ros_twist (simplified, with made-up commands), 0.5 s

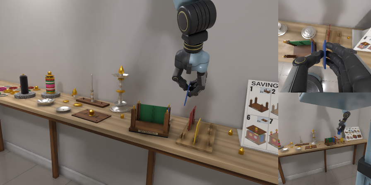R 551 -474 237, 55 -14 -82, -28 -96 -3, 0, tips 0 -13 175, 30 10 177, 0 9 178, -30 9 178. Base. Camera -143 -328 363, 97 7 -23, 9 -99 6

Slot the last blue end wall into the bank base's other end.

twist: {linear: {x: 0.094, y: 0.223, z: 0.008}, angular: {x: -0.01, y: 0.00, z: 0.14}}
gripper: {position: 0.000}
thumb: {thumb_x: 0.000, thumb_y: 0.000, thumb_z: 0.000}
index: {index_x: 0.000, index_y: 0.000, index_z: 0.000}
middle: {middle_x: 0.000, middle_y: 0.000, middle_z: 0.000}
ring: {ring_x: 0.000, ring_y: 0.000, ring_z: 0.000}
cmd_vel: {linear: {x: 0.000, y: 0.000}, angular: {z: 0.000}}
